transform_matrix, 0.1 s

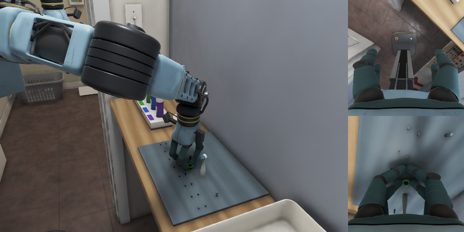R 334 -469 24, 0 3 -100, 99 -13 -1, 0, tips 19 -7 131, 19 8 131, -19 17 131, -19 -17 131. L 283 -35 278, 0 0 -100, 0 -100 0, 112, tips 19 66 131, 19 -66 131, -19 -66 131, -19 66 131. Base. Camera -175 -763 494, 73 48 -48, 56 -83 2
right matrix: 0.130 0.991 -0.001 0.334 0.991 -0.130 0.033 -0.469 0.033 -0.006 -0.999 0.024; gripper: 0.000; thumb: 0.019 -0.007 0.131; index: 0.019 0.008 0.131; middle: -0.019 0.017 0.131; ring: -0.019 -0.017 0.131
left matrix: 1.000 0.000 -0.002 0.283 0.000 -1.000 0.002 -0.035 -0.002 -0.002 -1.000 0.278; gripper: 0.112; thumb: 0.019 0.066 0.131; index: 0.019 -0.066 0.131; middle: -0.019 -0.066 0.131; ring: -0.019 0.066 0.131
base: 0.000 0.000 0.000

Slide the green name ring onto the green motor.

right matrix: 0.130 0.991 -0.001 0.335 0.991 -0.130 0.035 -0.468 0.034 -0.005 -0.999 0.033; thumb: 0.019 -0.006 0.130; index: 0.019 0.007 0.130; middle: -0.019 0.014 0.130; ring: -0.019 -0.014 0.131
left matrix: 1.000 0.000 -0.002 0.283 0.000 -1.000 0.001 -0.035 -0.002 -0.001 -1.000 0.278
